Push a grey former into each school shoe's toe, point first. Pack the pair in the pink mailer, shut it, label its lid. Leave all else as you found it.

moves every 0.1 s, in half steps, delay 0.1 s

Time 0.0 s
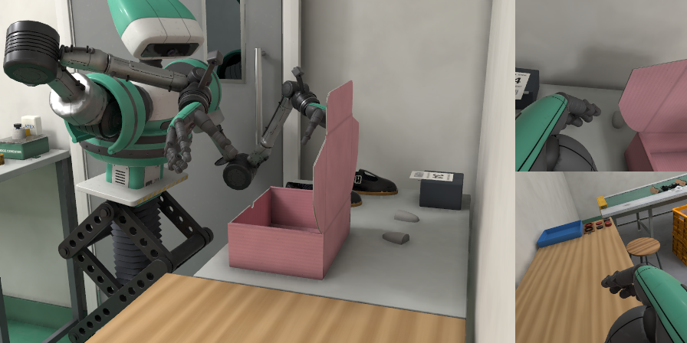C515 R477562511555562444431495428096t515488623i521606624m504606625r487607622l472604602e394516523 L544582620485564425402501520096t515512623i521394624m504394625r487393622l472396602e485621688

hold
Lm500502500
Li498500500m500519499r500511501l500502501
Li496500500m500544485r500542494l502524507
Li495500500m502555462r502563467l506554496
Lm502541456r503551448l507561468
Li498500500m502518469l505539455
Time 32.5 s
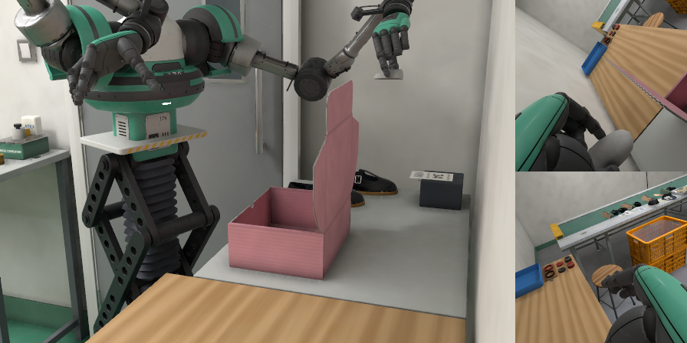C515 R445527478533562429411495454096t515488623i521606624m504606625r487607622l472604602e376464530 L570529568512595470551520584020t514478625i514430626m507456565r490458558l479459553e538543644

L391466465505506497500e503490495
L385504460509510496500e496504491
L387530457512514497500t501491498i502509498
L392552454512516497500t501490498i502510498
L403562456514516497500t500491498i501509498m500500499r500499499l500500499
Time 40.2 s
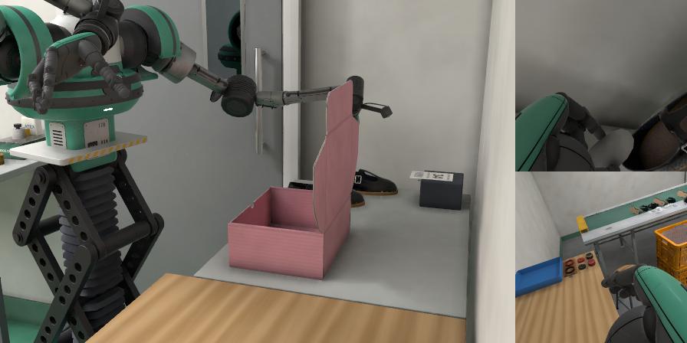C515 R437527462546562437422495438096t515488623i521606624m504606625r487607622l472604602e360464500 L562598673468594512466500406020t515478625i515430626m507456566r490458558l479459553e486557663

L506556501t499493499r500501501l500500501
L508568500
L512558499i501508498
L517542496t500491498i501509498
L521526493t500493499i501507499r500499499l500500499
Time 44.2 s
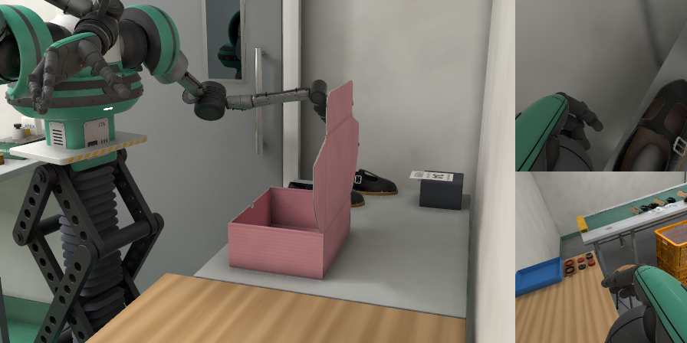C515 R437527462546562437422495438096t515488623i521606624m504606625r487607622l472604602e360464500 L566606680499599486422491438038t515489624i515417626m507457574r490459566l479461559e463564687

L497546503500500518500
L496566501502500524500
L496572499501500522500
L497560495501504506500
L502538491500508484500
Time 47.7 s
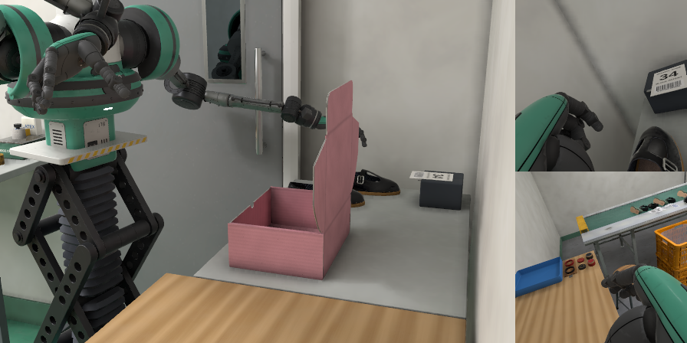C515 R436527462546562437422495438096t515488623i521606624m504606625r487607622l472604602e360464500 L571599674548587489413546485038t515489624i515417626m507457574r490459566l479461559e446558701

hold
hold
L500498502
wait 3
Lt500501500i500499500
Lt500505501i501493501m499499511r499500503l501500501
Lt500513501i503485500m498488532r499499525l501502514
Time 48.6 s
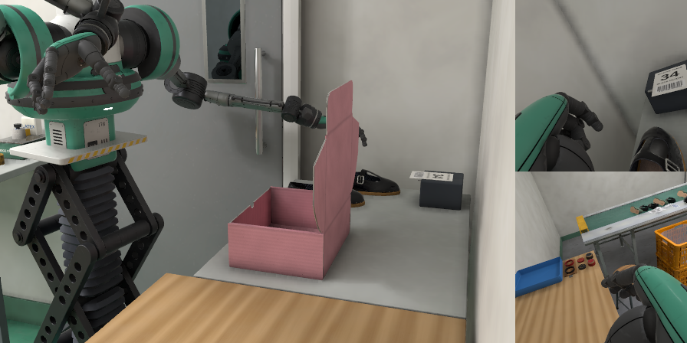C515 R437527462546562437422495438096t515488623i521606624m504606625r487607622l472604602e360464500 L572599674548587489413547485039t515490624i515416626m507457575r490459566l479461559e446558701

Lt501519500i505484500m498461547r496473550l499490538
Lt501517498i505485498m498441538r496448551l495459547
Lm500457519r498437528l492434527
Lm500476502r501464507l492445504
Lm500489499r502483498l498472493
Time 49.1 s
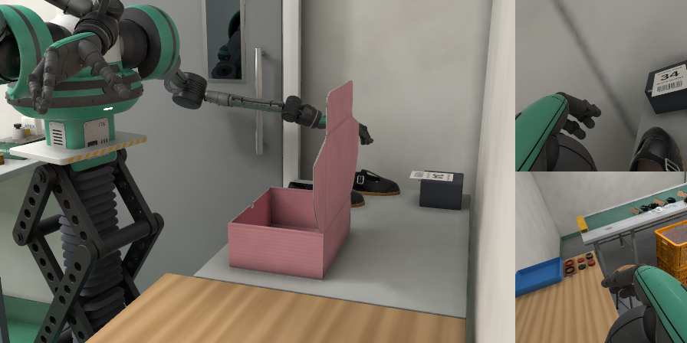C515 R437527462546562437422495438096t515488623i521606624m504606625r487607622l472604602e360464500 L572599674548587489413547485096t515511623i521395625m504403626r486405624l473411609e446558701

Lr501492498l500492496
L495498495500496500500t500492501i500504501m500505500r500500499l501505502
L479494480498484500500t500487501i500509501m500511500r500509500l501508504e479534482
L464488470494472499500t500485501i500512501m500511500r500512500
L454486464492466500500t500488500i500512500m500511500r500511500l500505503
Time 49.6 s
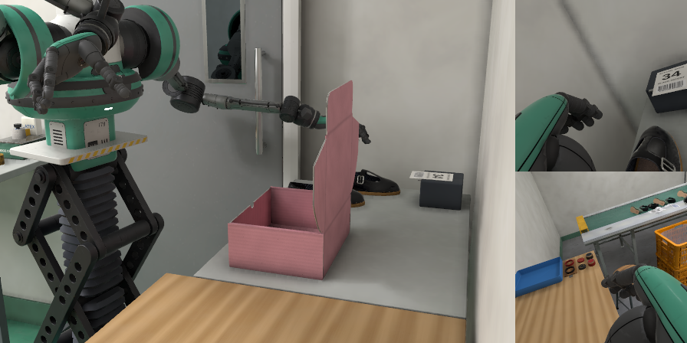C515 R437527462546562437422495438096t515488623i521606624m504606625r487607622l472604602e360464500 L569598672549587492414546479084t516502624i521402626m504404626r488403622l472403606e445561700

L453488466490466500500t499488500i500511500m500512500r500511500l500508503
L454492470488466501500t499487500i500511500m500512500r500512500l500511502
L453494474488466501500t500487500i500511500m500512500r500511500l500513501
L454496478486466501500t500490500i500511500m500512500r500512500
L454498480484468502500t500492500i500512500m500511500r500511500l500510499e479532458
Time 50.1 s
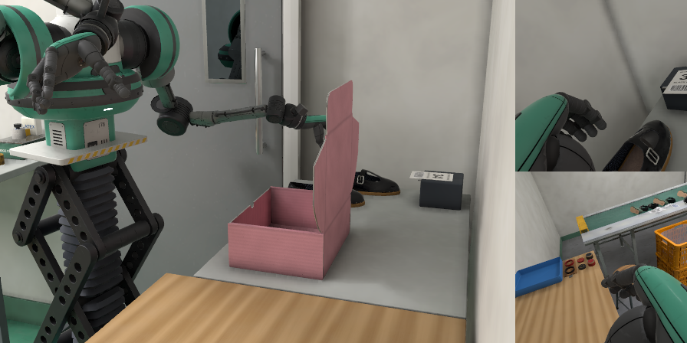C515 R437526462546562437422495438096t515488623i521606624m504606625r487607622l472604602e360464500 L557596666550586498425543450048t515483625i521420626m504421626r488420622l473419610e436576687

L454502480484468504500t500498500i500506500m500506500r500505500l500504500e482528459
L454502480484468504500t500498500i500505500m500503500r500504500l500505500e486526458
L458504481483468504500m500502499e487526456
L462506480483468504500t500501500m500501500r500501500l500501500
L464508480483468504500t500498500l500501500
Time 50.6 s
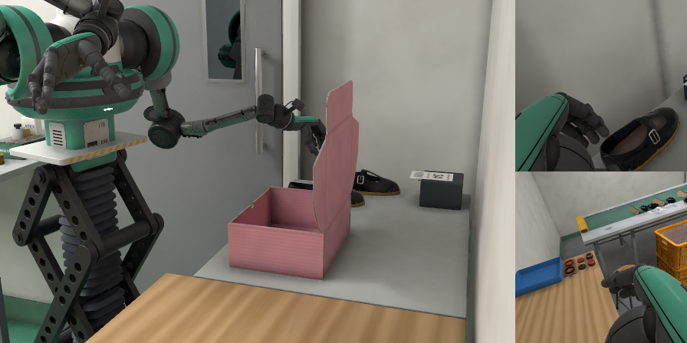C515 R436527462546562437422495438096t515488623i521606624m504606625r487607622l472604602e360464500 L546596661549587499442531425033t515478625i521430626m504430625r488429622l472427609e431583676

L468508477483470504500
L472510478483470504500
L477508475483470504500
L481510472481470507500e518512455
L486510468481470507500e528506471
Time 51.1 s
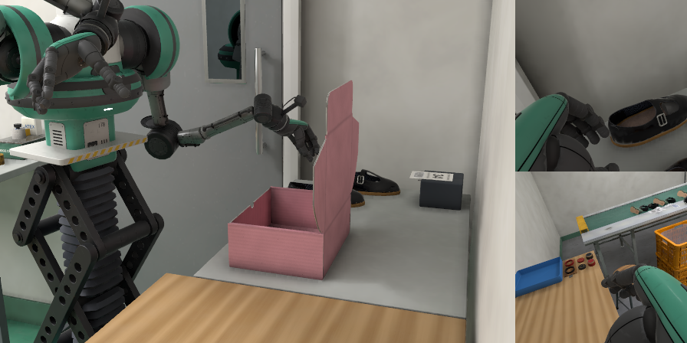C515 R436527462546562437422495438096t515488623i521606624m504606625r487607622l472604602e360464500 L538599656546589498464517408031t515476625i521430626m504430626r488429622l472428609e430588664

L492510467483472506500e534502479
L496510468487474505500e533502476
L499508469487476505500e536500477
L499508471489480505500e534498486
L500504484493488504500e523498494
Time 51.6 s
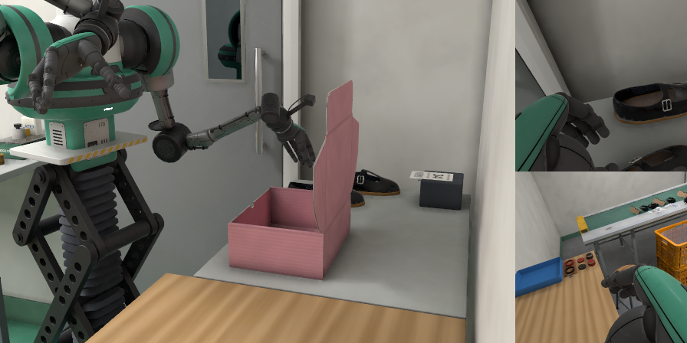C515 R437527462546562437422495438096t515488623i521606624m504606625r487607622l472604602e360464500 L536601647543590496486502401031t515476625i521430626m504430626r488429622l472428609e437589657

L501502494
hold
hold
L504528501
L509556502
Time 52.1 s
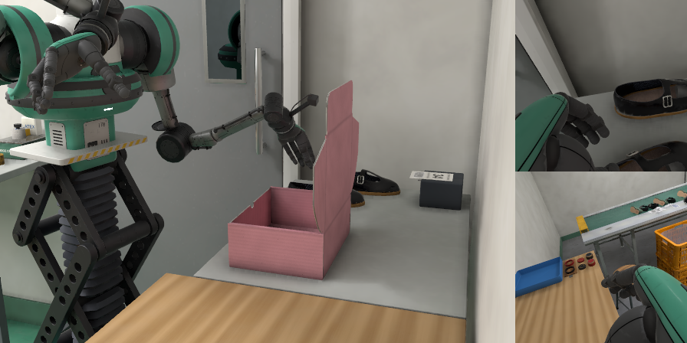C515 R436526462546562437422495438096t515488623i521606624m504606625r487607622l472604602e360464500 L536602646542591495489500401031t515476625i521430626m504430626r488429622l472428609e440589656

L511574502
L510568500
L508558500e494500501
L504544501e499500502
L502524501e499500502
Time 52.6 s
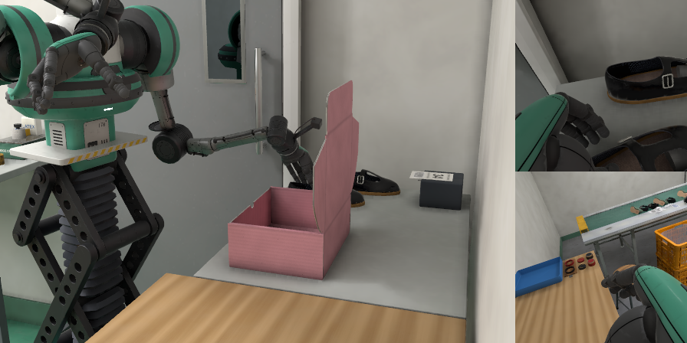C515 R437527462546562437422495438096t515488623i521606624m504606625r487607622l472604602e360464500 L539618646542591495489500401031t515476625i521430626m504430626r488429622l472428609e438590655

hold
L500500500
L500500500500498500500t500497500i500504500m500503500r500503500l500503500
Lt500495500i500506500m500506500r500506500l500505500
Lt500495500i500506500l500505500
Lt500495500i500506500m500506500r500506500l500505500
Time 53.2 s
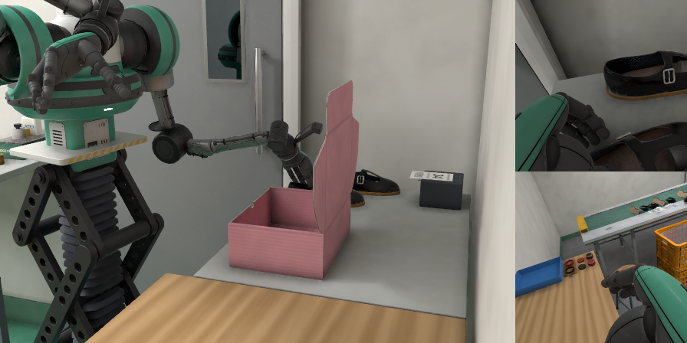C515 R436527462546562437422495438096t515488623i521606624m504606625r487607622l472604602e360464500 L539620646542591496490500401026t515474625i521433626m504433626r488432622l472430609e438590655

Lt500495500i500506500m500506500r500506500l500505500
Lt500495500i500507500m500506500r500506500l500506500
Lt500495500i500507500m500506500r500506500l500506500
Lt500495500i500507500m500506500r500506500l500506500
Lt500495500i500504500m500506500r500506500l501506500
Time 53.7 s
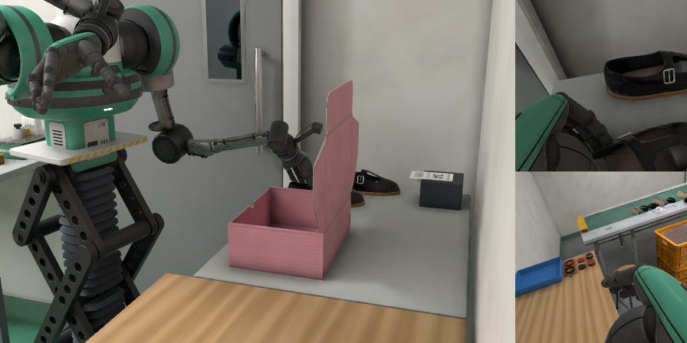C515 R436527462546562437422495438096t515488623i521606624m504606625r487607622l472604602e360464500 L539620646542591496490500401009t515466625i521443626m504442626r488441622l472439609e438590655

Lt500495500i500501499m500506499r500506499l501506500
hold
Lt501489496i499508497m500503498r500506500l500507500
Lt502479491i499514496m500505497
Lt503472486i499517493m501508495
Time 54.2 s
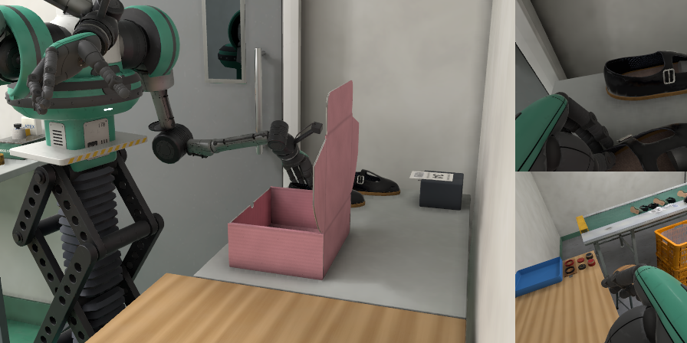C515 R436527462546562437422495438096t515488623i521606624m504606625r487607622l472604602e360464500 L539620646542591496490500401002t515463625i521446625m504447626r488449621l473446609e438590655

Lr500504498
Lt503471487i496516493m501508496r501505497
L500480500i493512495m500507497
L500446500
L497418497500506500500t503473488m500505498r501504498
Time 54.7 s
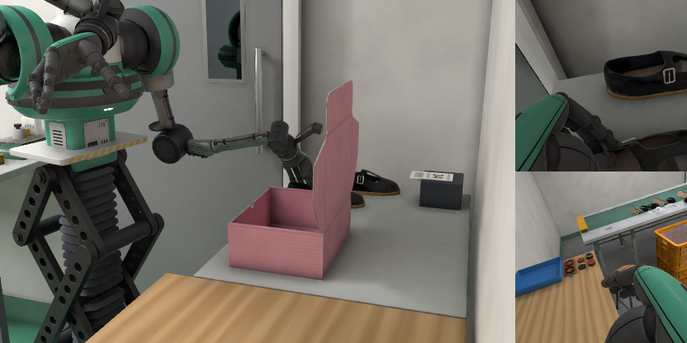C515 R437527462546562437422495438096t515488623i521606624m504606625r487607622l472604602e360464500 L539620646542591496490500401000t516463624i525451625m505449625r488451622l472451609e438590655

L489408488500514500500t505473487i501518492m500506497e510496514
L475410473500530500500r500499501e494494528
L460412452500552500500i503519492e479494542
L452416431500570500500e474492547
L455422414500578500500e486490543
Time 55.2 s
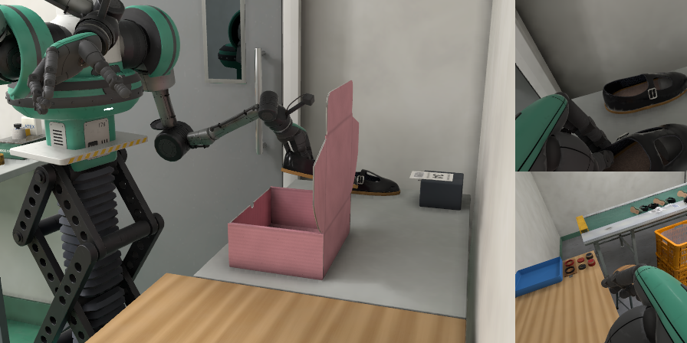C515 R437526462546562437422495438096t515488623i521606624m504606625r487607622l472604602e360464500 L534598641540591488470500405000t514461624i518448626m504450625r488454621l472451609e438589660

L464432402498580500500r500502499e504490532
L476444391498582500500e520490522
L484460382498582500500e533492510
L489470377498582500500e544492502
L492484374498582500500e550492494
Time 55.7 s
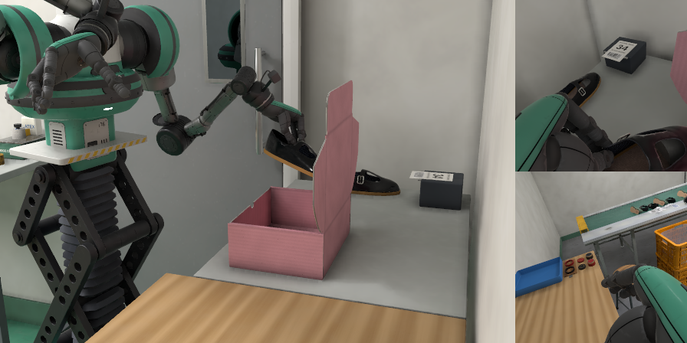C515 R436526462546562437422495438096t515488623i521606624m504606625r487607622l472604602e360464500 L525583615523591466416501445000t514461624i519448626m504449625r488453621l472451609e440586667

L494496372496582501500e552490487
L494510372496580501500m500505498e552490483
L491520377496578501500
L489528385496574501500
L488534398496566501500
